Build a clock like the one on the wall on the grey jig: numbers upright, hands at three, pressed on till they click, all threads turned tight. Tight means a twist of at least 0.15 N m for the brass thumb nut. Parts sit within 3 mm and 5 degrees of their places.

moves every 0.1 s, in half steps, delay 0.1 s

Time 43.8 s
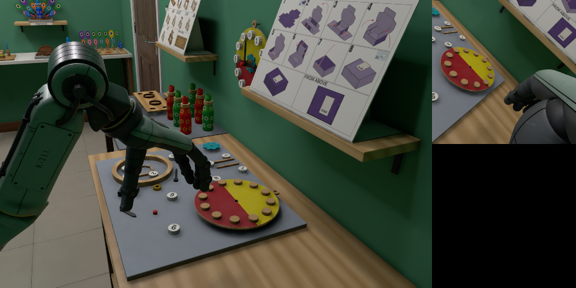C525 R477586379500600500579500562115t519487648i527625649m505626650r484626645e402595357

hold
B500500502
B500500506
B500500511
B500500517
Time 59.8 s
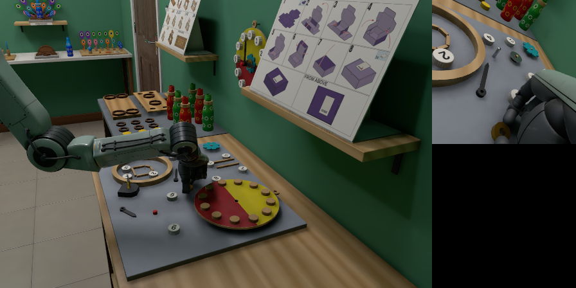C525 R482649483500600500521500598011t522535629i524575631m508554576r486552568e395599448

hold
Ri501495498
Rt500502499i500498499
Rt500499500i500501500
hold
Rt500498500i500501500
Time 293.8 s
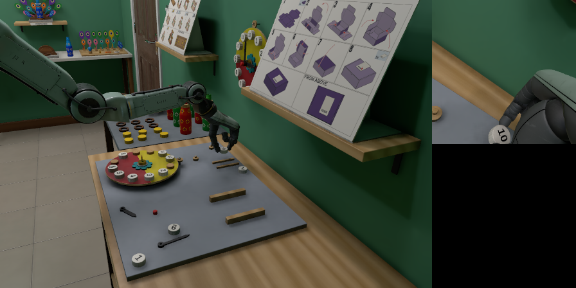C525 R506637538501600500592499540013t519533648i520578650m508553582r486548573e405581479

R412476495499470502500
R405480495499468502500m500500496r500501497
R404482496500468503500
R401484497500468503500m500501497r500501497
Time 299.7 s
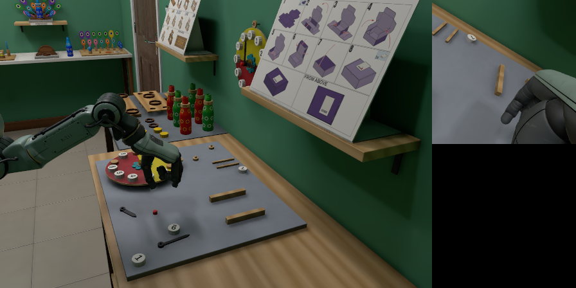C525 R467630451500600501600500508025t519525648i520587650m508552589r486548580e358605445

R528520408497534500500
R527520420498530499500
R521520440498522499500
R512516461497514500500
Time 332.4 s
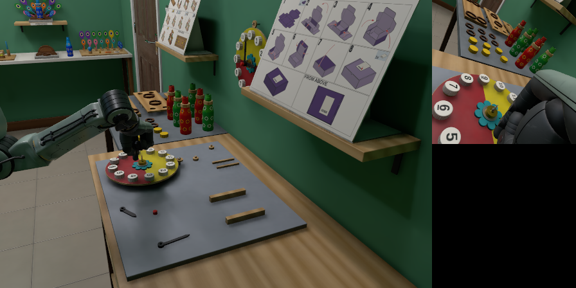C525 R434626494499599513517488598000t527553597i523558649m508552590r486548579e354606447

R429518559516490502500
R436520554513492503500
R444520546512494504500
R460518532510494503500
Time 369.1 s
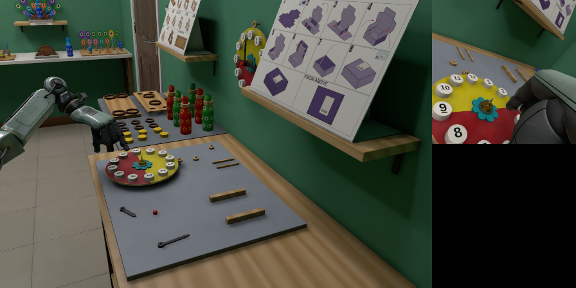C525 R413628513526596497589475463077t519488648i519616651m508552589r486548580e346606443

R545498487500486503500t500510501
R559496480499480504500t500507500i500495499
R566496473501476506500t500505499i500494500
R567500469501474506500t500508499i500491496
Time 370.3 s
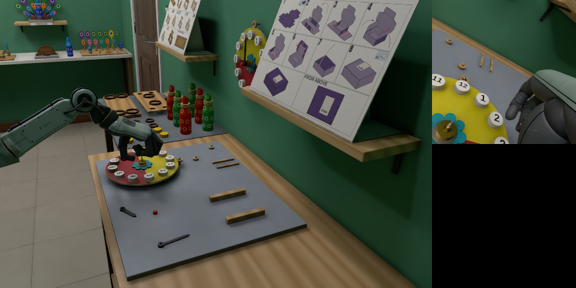C525 R445629490511599505598489517024t522524629i523581630m508552589r486548580e338605442

R509510436496472505500
R501518433496470505500t500505500
R492528428495470504500t500501500i500499500
R485530428494474505500t500501500
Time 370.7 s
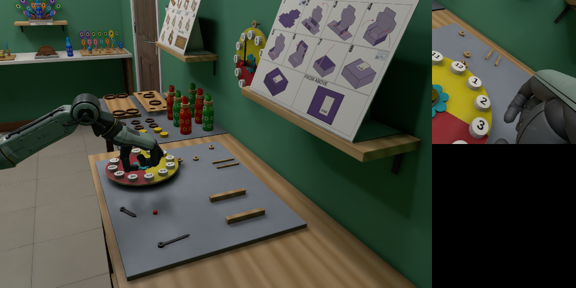C525 R446632478506600505593492536014t522532629i523578631m508552589r486548580e337605444

R480528431494476505500t500498499i500499499
R476526433495476504500t501501499i501497499m500500499r500501498
R475524438495478504500t500502500i500499500m500500501r500501500
R476520446495482504500t500503500i500498500m501500500r500500499
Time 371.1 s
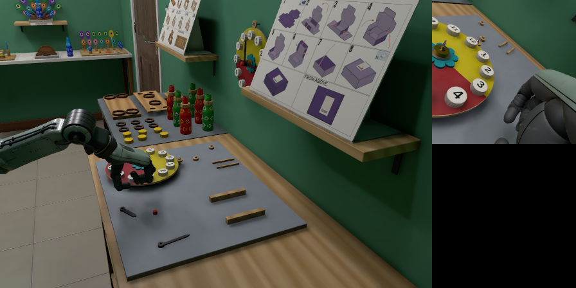C525 R441639460503600502583496556013t522533628i524577630m508552589r486549579e335605448

R479516458496486505500t500501500i500502500m500500501r500500501
R484512472498490503500i500501500
R491508483496494502500
R496504492
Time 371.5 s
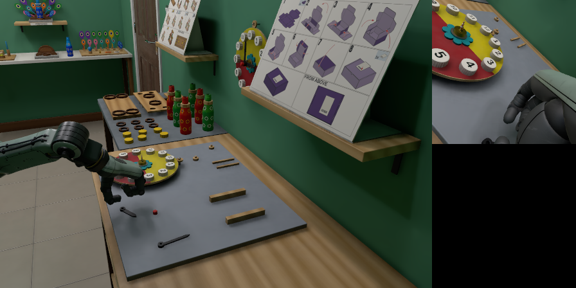C525 R437642452501600501577499564012t522534628i524578630m508552590r486549580e335605449

R500500497
R500498500500500500500
hold
R499502502
R498510503
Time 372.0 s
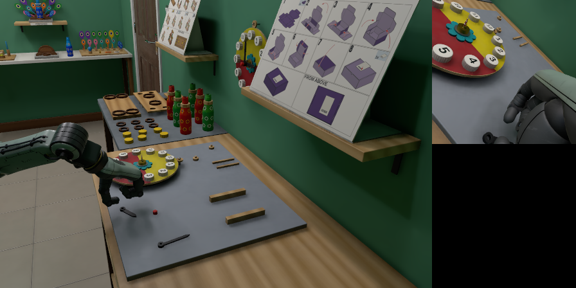C525 R437642451500600500577500564012t522534628i524578630m508552590r486549580e335605449

R494518505502498501500
R494528505
R498534503
R500528500
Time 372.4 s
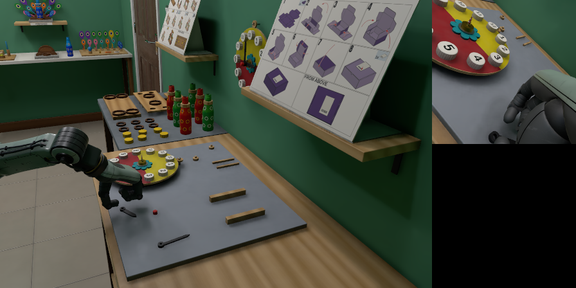C525 R436646452500600500576500565012t522534628i524578630m508552590r486549580e334605449

R500518500
hold
hold
hold
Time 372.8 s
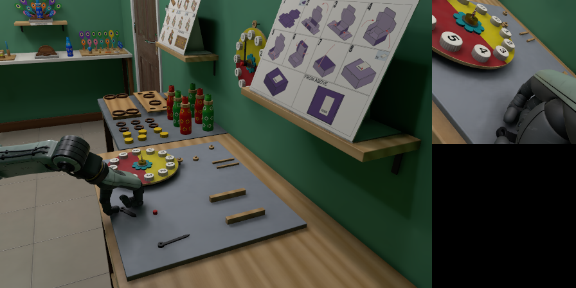C525 R436650453500600500576500565012t522534628i524578630m508552590r486549580e333605450

Rt500504500i500496500
Rt500505500i500495500
hold
Ri501495500
Ri501495500
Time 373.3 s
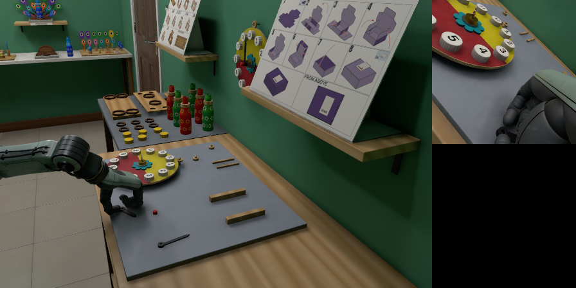C525 R436650453500600500576500565006t522538629i524574630m508552590r486549580e333605450

Rt500501500
Rt500502500i500495500
Rt500503500i500495500
Rt500500499i500499500
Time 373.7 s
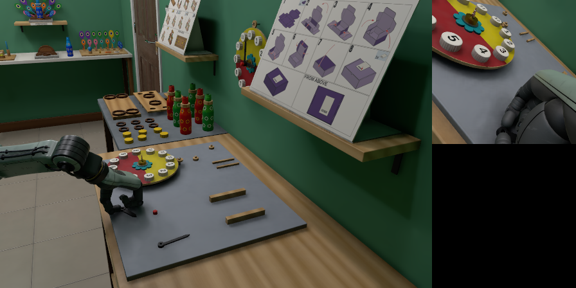C525 R436650453500600500576500565002t522540629i524569631m508552590r486549580e333605450

Rt500502498i500498498m500500498r500500498
Rt501503498m500500496r500500496
Rt501505499i501496499
Rm500500496r500500496
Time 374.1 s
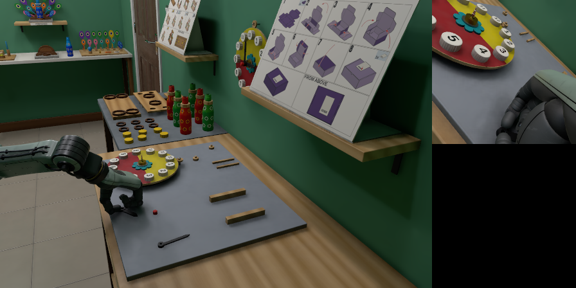C525 R436650452500600500576500565002t522540628i524568630m508552587r486549577e333605450

Rm500500496r500500497
Ri500497498r500500497
Rm500500496r500501497
hold
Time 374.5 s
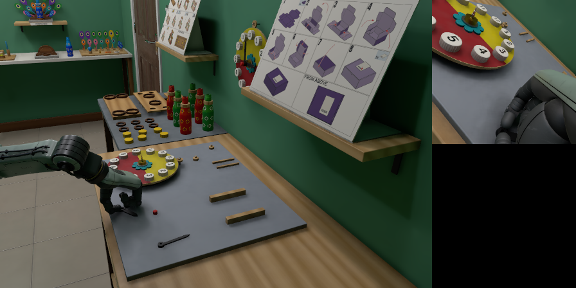C525 R436650452500600500576500565001t522540629i525568631m508552583r486549573e333605450

R501496508500502500500
R501486521500506500500m500501498r500501498
R503472542500512500500
R504458564500518500500
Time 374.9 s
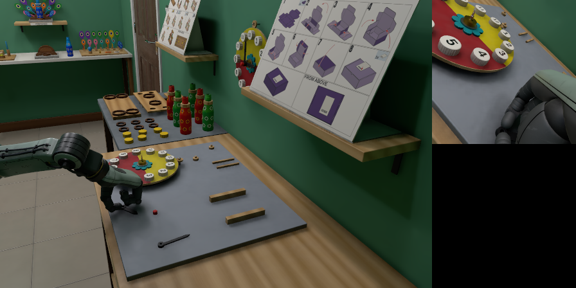C525 R436648456500600500579500562001t522540629i524568631m508553580r486550571e332605449

R504452574500520500500
R502450575501520498500
R504454576501520498500
R504464576501522498500
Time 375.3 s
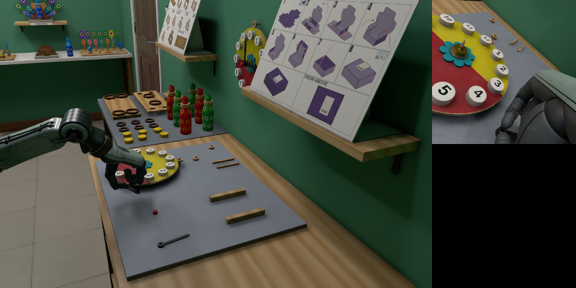C525 R437639470500600500586500551002t522540629i524568631m508553579r486551570e331604445

R503470578501522498500
R504476579502522501500
R506480581502522501500
R505486582502522501500
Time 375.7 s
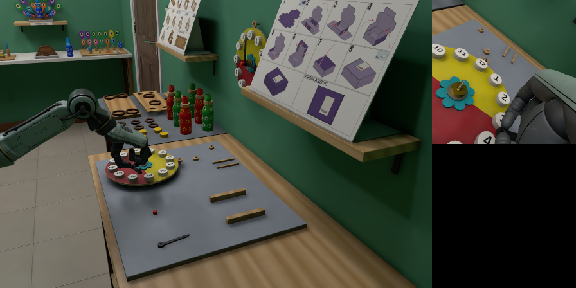C525 R438632487500600499593500536002t522540629i524568631m508553579r486551570e337605442

R503492584503522500500
R503498581501522498500
R502510560500516500500
R503516535502510501500
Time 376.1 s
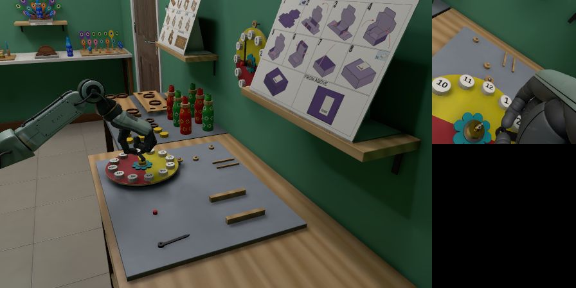C525 R439630507501600500598500518002t522540629i524568631m508553579r486551570e348606447

R502512514
hold
R498500499
hold
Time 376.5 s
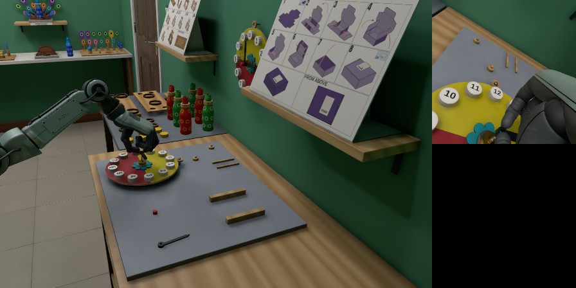C525 R439632510500600500599500515002t522540629i524568631m508553579r486551570e349606448

R500502500500502500500
R500510500498508499500
R498516499498510499500
R498520499500508500500
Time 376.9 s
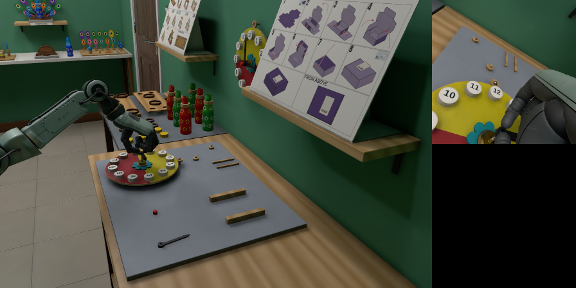C525 R439633510500600500599500512002t522540629i524568631m508553579r486551570e349606448

R500522500
R500522500
R500516500
R500510500
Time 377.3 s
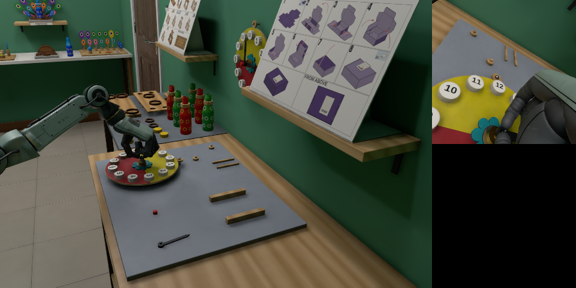C525 R439638509500600500600500508001t522540629i524568631m508553579r486551570e348606447

hold
hold
R500506500
R500508500
R500508500
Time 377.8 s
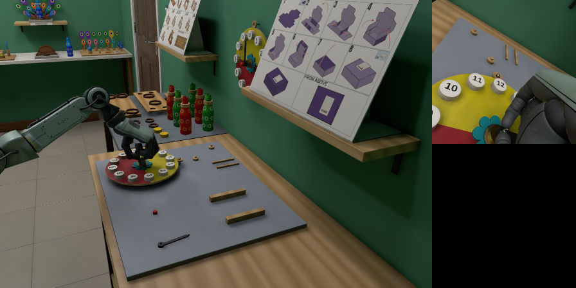C525 R439639509500600500600500509001t522540629i524568630m508553579r486551570e348606447

hold
hold
R500510500
R499514502
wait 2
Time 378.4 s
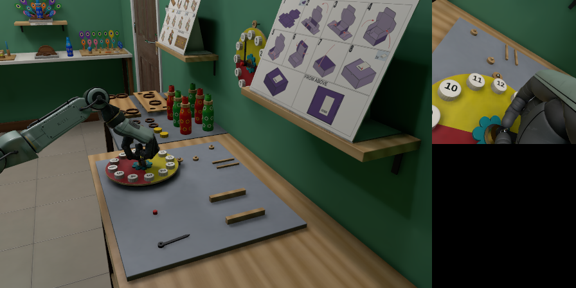C525 R439639509501600500600499508002t522540628i524568630m508553579r486551570e348606447

R500516500t500505498
R500518500i501496499m500500499r500500499
Rm500500498r500501498
hold
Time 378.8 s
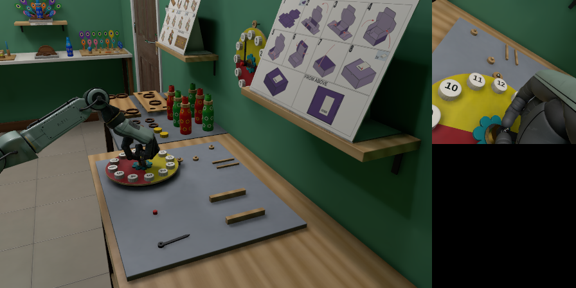C525 R439640509501600500600499508002t522540628i525569630m508553578r486551569e348606447

Rm500501498
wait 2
R499512502
R499508502
hold
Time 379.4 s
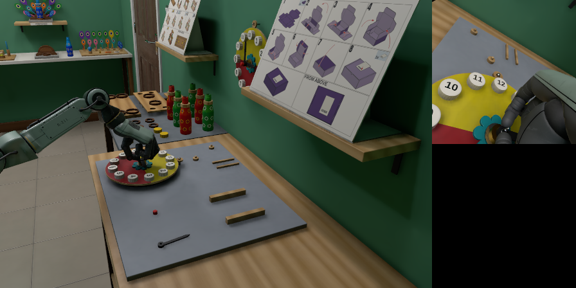C525 R439640509501600500600499508002t522540628i525569630m508554576r486552568e348606447

hold
R499510502t501510497i501492498m500499501r500499501
R500512500t502515494i502486494m500499502
Rt502518492i503484492m500500501
R500514500m500500499r500501499
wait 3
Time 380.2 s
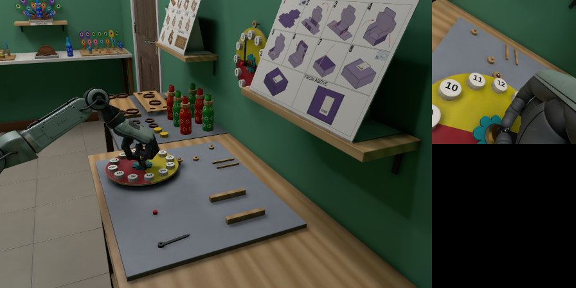C525 R439639509501600500600499508002t522540628i524568630m508553576r486552568e348606447

R499516502
R499520502
hold
Ri504483491
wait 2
R500522500
R500526500
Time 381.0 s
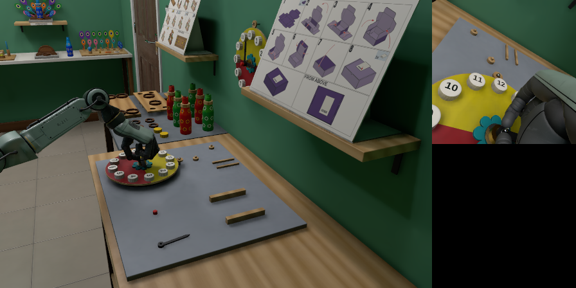C525 R439639509501600501600499508002t522540628i524568630m508553576r486552568e348606447

hold
hold
R499530502
R499532502
R499534502
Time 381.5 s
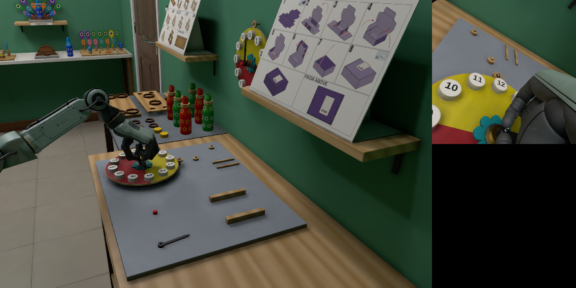C525 R439640509501600501600499508002t522540627i525568630m508553576r486552568e348606446

R499532502
R497516500
R497502500
R499500502
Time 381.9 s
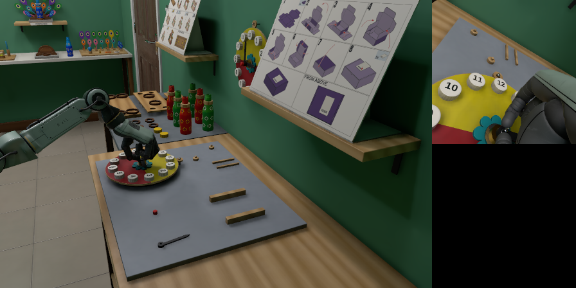C525 R439639509500600500600500508002t522540628i524568630m508553576r486552568e348606447

hold
hold
Rt502514493i503487492
Rt501505498i501495498
Rt500499500i500500499
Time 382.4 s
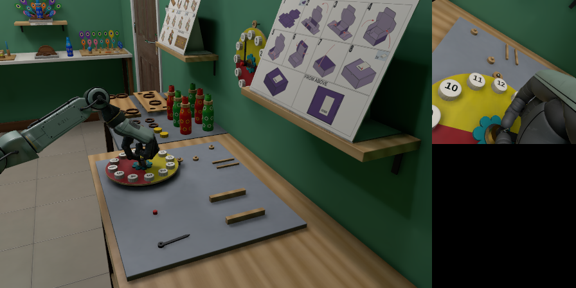C525 R439639509500600500600500508001t522540629i525568631m508553576r486552568e348606447

R499502502i499501500
Rt500498500
Ri500502500
Rt500496500i499504500
Rt500495500i499509500m500499504r500499503
Rt500497500m500500507r500499506
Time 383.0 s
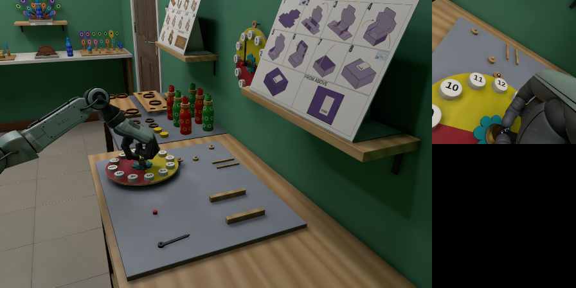C525 R439639510500600500600500509005t522538629i524570631m508553576r486552568e348606447

Ri499504500m500500507r500499506
Rt500501500m500500507r500499506
Ri500499500m500500506r500498505
R500498500m500499505r500498505
